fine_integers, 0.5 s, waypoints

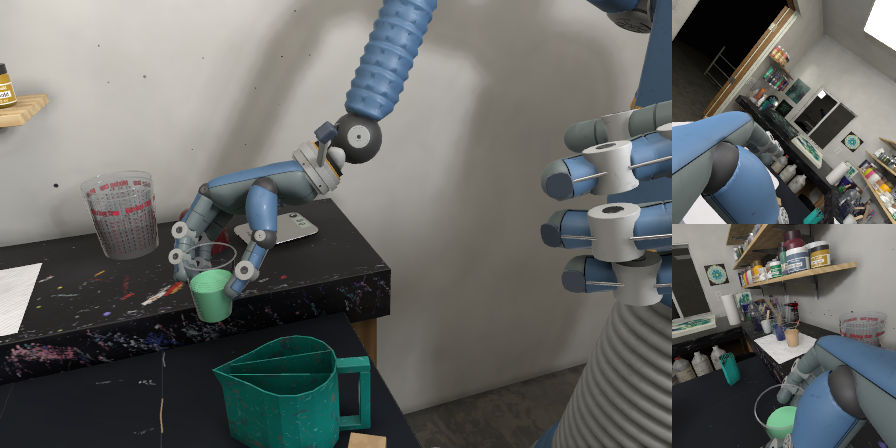R 935 -140 99, 50 45 -74, 75 -66 10, 58, tips 26 30 198, 37 114 200, 7 113 199, -22 108 194. L 658 261 363, 70 -66 -27, -70 -71 -6, 154, tips 26 17 196, 37 -167 199, 7 -168 200, -22 -169 194. Camera 934 532 477, -26 -87 -42, -95 30 -3
93458,-13985,9942,-24821,-11813,-10256,5808,2586,2993,19767,3703,11435,19955,714,11347,19949,-2171,10785,19370,65848,26105,36317,20341,-8882,15829,15360,2643,1727,19639,3711,-16702,19851,704,-16764,19956,-2208,-16858,19365

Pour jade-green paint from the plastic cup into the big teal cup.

91658,-7502,10825,-22820,-16735,-9772,4420,2731,4034,19622,3687,10797,19873,717,11079,19874,-2179,10888,19378,65853,26109,36328,20352,-8888,15843,15360,2642,1727,19639,3711,-16702,19851,703,-16764,19956,-2208,-16858,19365
